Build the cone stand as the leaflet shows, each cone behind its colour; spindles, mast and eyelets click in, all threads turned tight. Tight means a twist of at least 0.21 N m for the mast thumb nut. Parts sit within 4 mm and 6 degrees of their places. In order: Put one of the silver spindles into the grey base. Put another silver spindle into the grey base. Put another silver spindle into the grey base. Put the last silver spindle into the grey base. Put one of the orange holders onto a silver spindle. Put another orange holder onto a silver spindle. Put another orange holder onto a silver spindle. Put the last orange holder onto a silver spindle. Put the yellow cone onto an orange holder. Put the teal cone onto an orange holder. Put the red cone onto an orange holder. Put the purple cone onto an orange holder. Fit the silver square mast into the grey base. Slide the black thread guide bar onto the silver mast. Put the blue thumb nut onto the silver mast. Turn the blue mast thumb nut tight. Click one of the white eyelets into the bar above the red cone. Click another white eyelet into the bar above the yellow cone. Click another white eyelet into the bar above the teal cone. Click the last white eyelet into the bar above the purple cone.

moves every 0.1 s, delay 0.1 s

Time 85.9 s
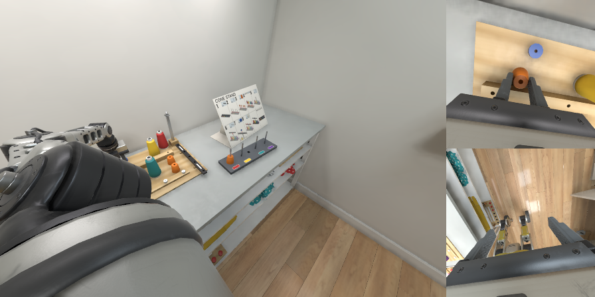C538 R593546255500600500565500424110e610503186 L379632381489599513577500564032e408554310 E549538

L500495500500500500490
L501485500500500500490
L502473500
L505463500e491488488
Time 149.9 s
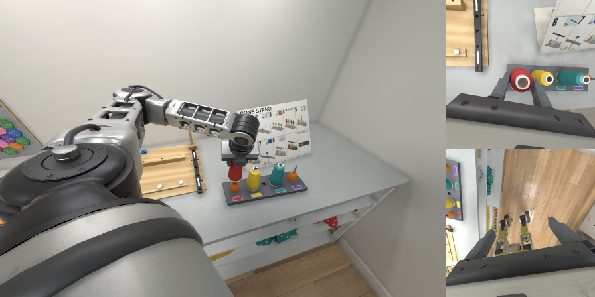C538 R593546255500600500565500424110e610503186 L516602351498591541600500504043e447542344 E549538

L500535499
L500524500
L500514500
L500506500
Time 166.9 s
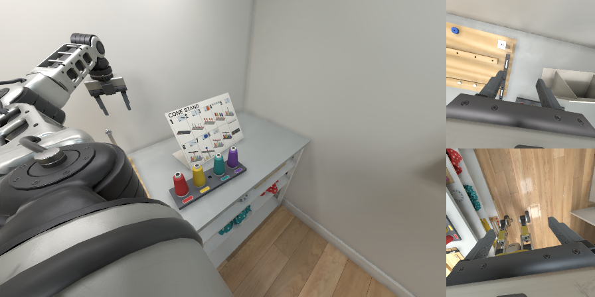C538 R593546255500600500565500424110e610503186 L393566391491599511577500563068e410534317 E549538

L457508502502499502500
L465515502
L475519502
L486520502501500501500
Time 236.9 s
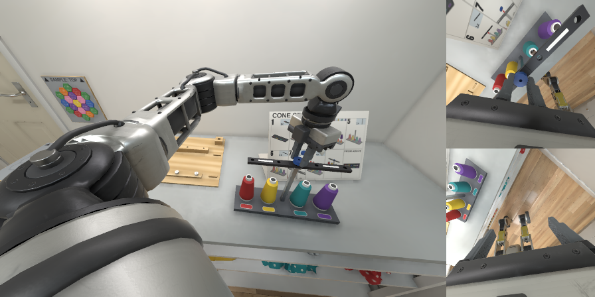C538 R593546255500600500566500424110e609502186 L561580333500600501526500403027e490533345 E549538

L500500500500555500500
L500500500500556500500
L500500500500556500500e500500500
L500500500500556500500
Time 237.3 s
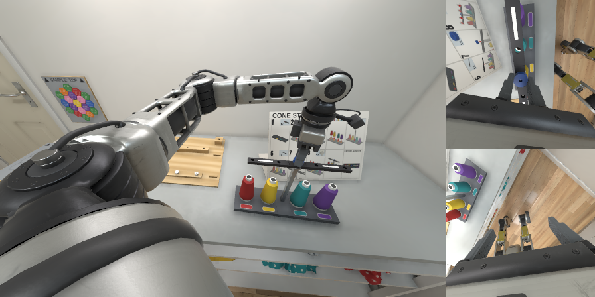C538 R593546255500600500565500424110e609502186 L561580333501600500447500415027e490534345 E549538

L500500500500556500500
L500500500500556500500e499498500
L500500499500555500500
L500500499500555500500
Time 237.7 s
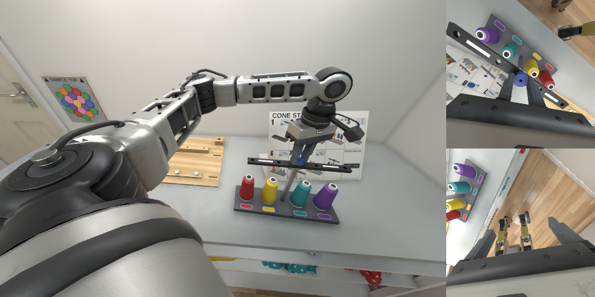C538 R593546255500600500565500424110e609502186 L561580333501600500402500481027e490534345 E549538

L500500500500556500500
L500500500500556500500
L500500499500556500500e499498500
L500500500500556500500
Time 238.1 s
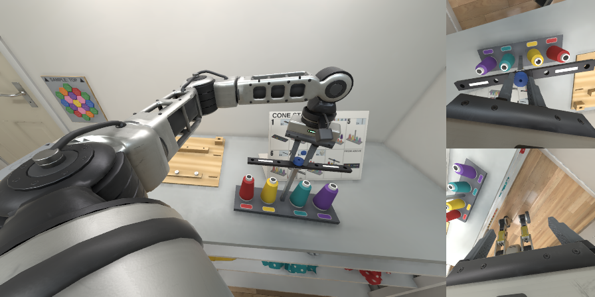C538 R593546255500600500565500424110e609502186 L561580333500600499426500567027e490534345 E549538

L500500500500556500500
L500500500500556500500
L500500500500543500500
L500500500500521500500
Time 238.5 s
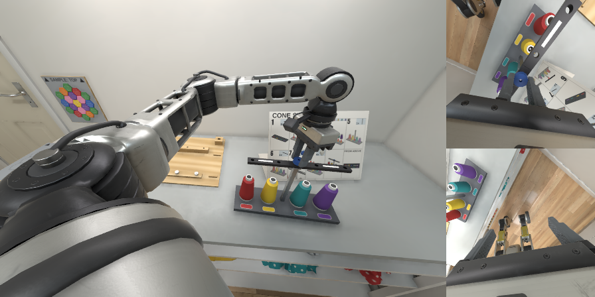C538 R593546255500600500565500424110e609502186 L561580333499600500487500599027e490534345 E549538

hold
hold
L500500500500500500512
hold
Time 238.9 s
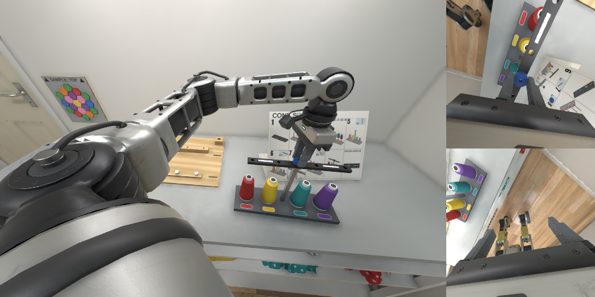C538 R593546255500600500565500424110e609502186 L561580333499600499497500600039e490535345 E549538

hold
hold
L500500500500496500500
L500500500500477500500e499496500
L500500500500457500500
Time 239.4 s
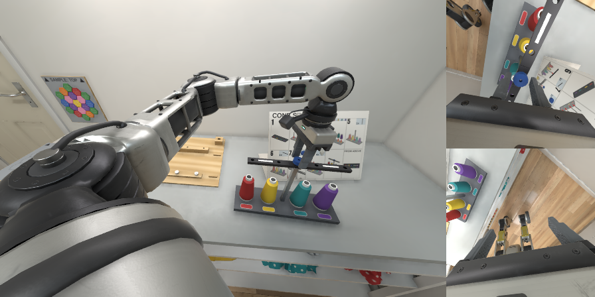C538 R593546255500600500565500424110e609502186 L561580333499600500495500600039e490535345 E549538

L500500500500447500500
L500500500500445500500
L500500500500444500500
L500500500500444500500e499496500
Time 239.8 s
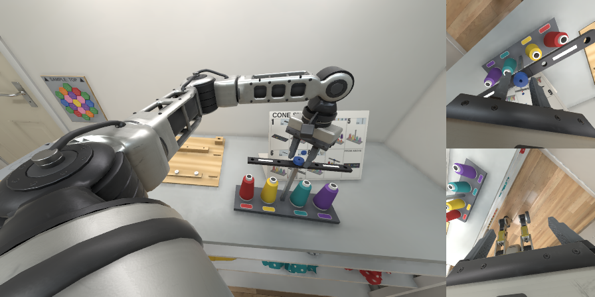C538 R593545255500600500565500424110e609502186 L561579333500600499424500565039e490534345 E549538

L500500500500444500500
L500499500500444500500
L500500500500445500500
L500501500500445500500
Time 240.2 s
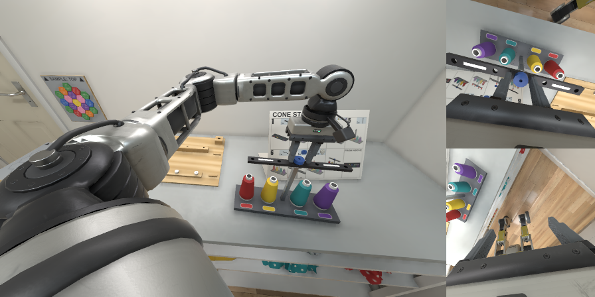C538 R593545255500600500565500424110e609502186 L561579333501600499401501488039e490533345 E549538

L500500500500444500500
L500500500500444500500e500496500
L500500500500445500500
L500500500500445500500
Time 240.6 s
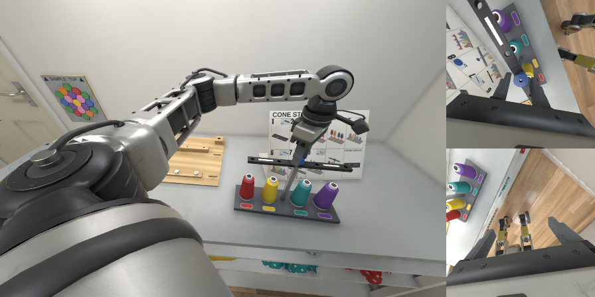C538 R593545255500600500566500424110e609502186 L561579333501600500433501426039e490533345 E549538

L499501500500444500500
L500500500500444500500
L500500500500444500500e500498500
Re501502501 L500500500500445500500
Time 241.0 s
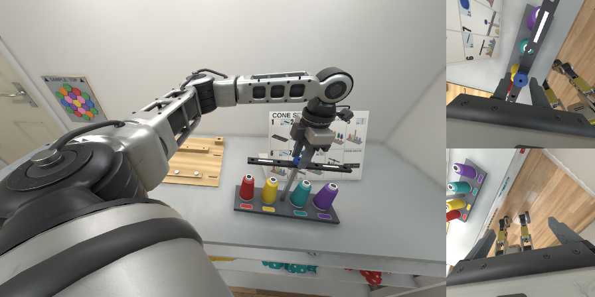C538 R593546255500600500565500424110e609502186 L561580333500600501509501400039e490534345 E549538

L500500500500445500500e499498500
L500500500499444500500
L500499500500444500500
L500500499500444500500e499497500
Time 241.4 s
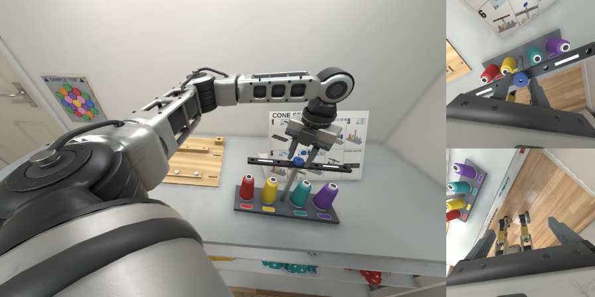C538 R593546255500600500565500424110e610503186 L561580333500600500585500447039e490533345 E549538

L500500500500444500500
L500500500500445500500
L500500500500445500500
L500500500500444500500e499497500
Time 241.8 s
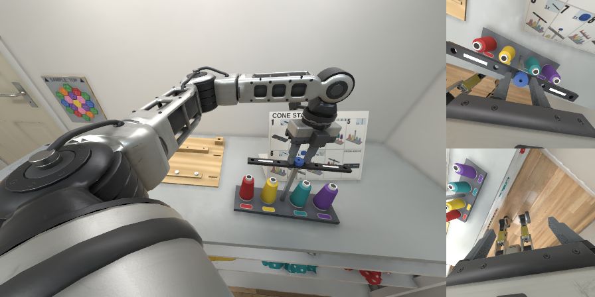C538 R593546255500600500565500424110e610503186 L561580333499600500597501526039e490533345 E549538

L500500500500444499500
L500500500500448499500
L500500500500467500500
hold
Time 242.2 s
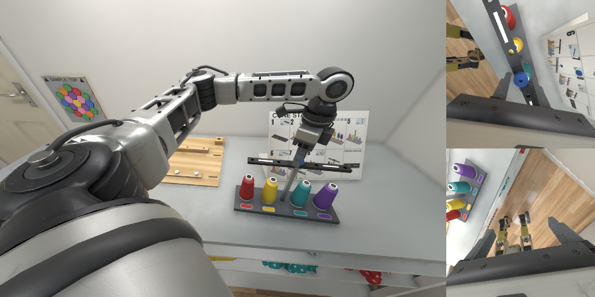C538 R593546255500600500565500424110e610502186 L561580333500600500557500582039e490532345 E549538

hold
hold
L500500500500500500461
hold
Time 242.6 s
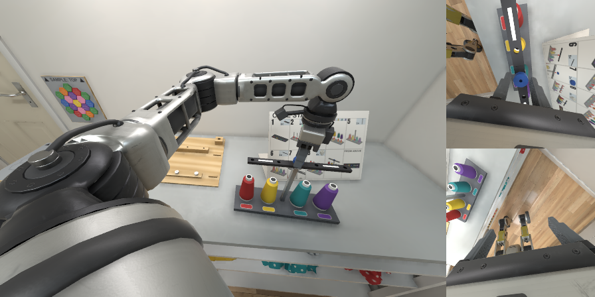C538 R593546255500600500565500424110e610502186 L561580333499600500548500588034e490532345 E549538

hold
hold
L500500500500512500500
L500500500500534500500
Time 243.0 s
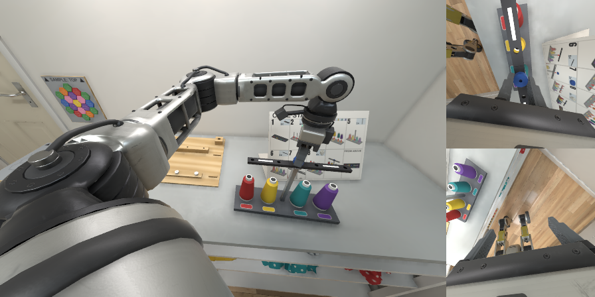C538 R593546255500600500565500424110e610502186 L561580333499600500549500587028e490532345 E549538

L500500500500550500500
L500500500500555500500e500500500
L500500500500556500500
L500500500500556500500
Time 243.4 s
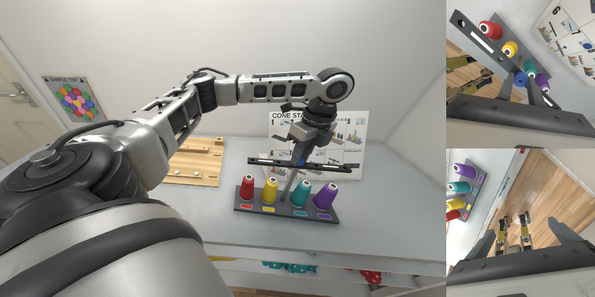C538 R593546255500600500565500424110e610503186 L561580333499600500597501523028e490533345 E549538

L500500500500556500500e499498500
L500500500500556500500
L500500500500555500500
L500500500500555500500
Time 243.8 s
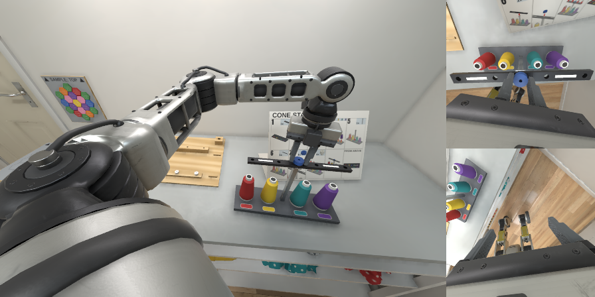C538 R593546255500600500565500424110e610502186 L561580333500600501583501445028e490533345 E549538

L500500500500556500500
L500500500500556500500e500498500
L500500500500556500500
L500500500500556500500
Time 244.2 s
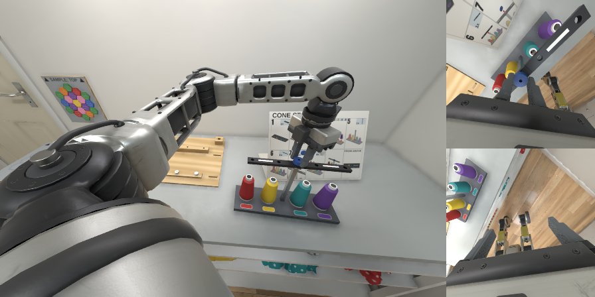C538 R593546255500600500566500424110e610503186 L561580333500600501526500404028e490533345 E549538

L500500500500556500500
L500500500500555500500
L500500500500555500500e500499500
L500500500500556500500
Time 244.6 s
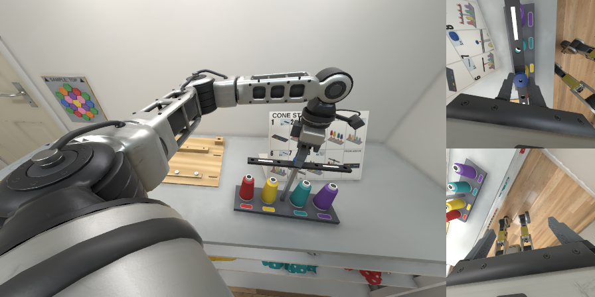C538 R593546255500600500565500424110e610503186 L561580333501600500439500421028e490534345 E549538

L500500500500556500500
L500500500500556500500
L500500500500556500500e499499500
L500500500500556500500
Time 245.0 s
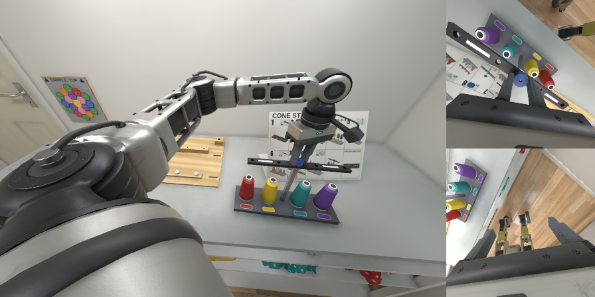C538 R593546255500600500565500424110e610503186 L561580333501600500400501491028e490534345 E549538

L500500500500555500500
L500500500500555500500
L500500500500556500500e499498500
L500500500500556500500
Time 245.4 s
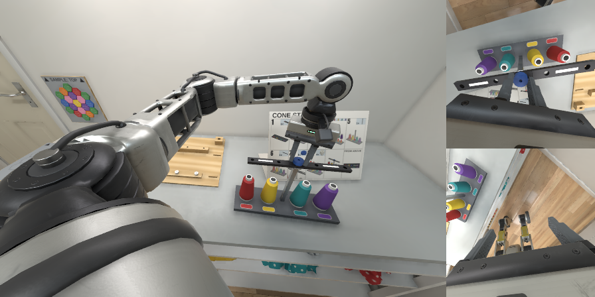C538 R593546255500600500565500424110e610502186 L561580333500600499426501567028e490534345 E549538

L500500500500556500500
L500500500500556500500
L500500500500543500500
L500500500500521500500
